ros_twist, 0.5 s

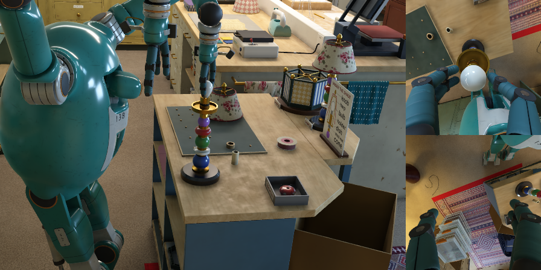R 308 -315 1248, 0 0 -100, 0 100 0, 126, tips 0 -75 146, 12 74 147, -12 74 147. L 383 114 1085, 0 0 -100, -7 -100 0, 52, tips 0 35 145, 12 -34 147, -12 -34 147. Base. Camera 542 -1457 1651, -9 90 -42, 99 13 6

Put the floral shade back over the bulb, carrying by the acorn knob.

right_twist: {linear: {x: 0.000, y: 0.000, z: 0.000}, angular: {x: 0.00, y: 0.00, z: 0.00}}
right_gripper: {position: 0.126}
right_thumb: {thumb_x: 0.000, thumb_y: 0.000, thumb_z: 0.000}
right_index: {index_x: 0.000, index_y: 0.000, index_z: 0.000}
right_middle: {middle_x: 0.000, middle_y: 0.000, middle_z: 0.000}
left_twist: {linear: {x: 0.004, y: 0.072, z: 0.099}, angular: {x: 0.00, y: 0.00, z: 0.00}}
left_gripper: {position: 0.040}
left_thumb: {thumb_x: 0.000, thumb_y: -0.016, thumb_z: 0.000}
left_index: {index_x: 0.000, index_y: 0.015, index_z: 0.000}
left_middle: {middle_x: 0.000, middle_y: 0.015, middle_z: 0.000}
cmd_vel: {linear: {x: 0.000, y: 0.000}, angular: {z: 0.000}}
